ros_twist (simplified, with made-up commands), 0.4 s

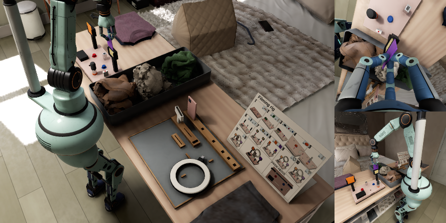R 399 148 1081, 1 1 -100, 96 -29 1, 1, tips 0 -10 147, 7 4 146, -6 4 146. Base. Camera -570 -1036 2098, 53 42 -74, 62 -79 -1

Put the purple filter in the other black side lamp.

twist: {linear: {x: -0.005, y: -0.006, z: -0.019}, angular: {x: 0.00, y: 0.10, z: 0.03}}
gripper: {position: 0.000}
thumb: {thumb_x: 0.000, thumb_y: 0.000, thumb_z: 0.000}
index: {index_x: 0.000, index_y: 0.000, index_z: 0.000}
middle: {middle_x: 0.000, middle_y: 0.000, middle_z: 0.000}
cmd_vel: {linear: {x: 0.000, y: 0.000}, angular: {z: 0.000}}
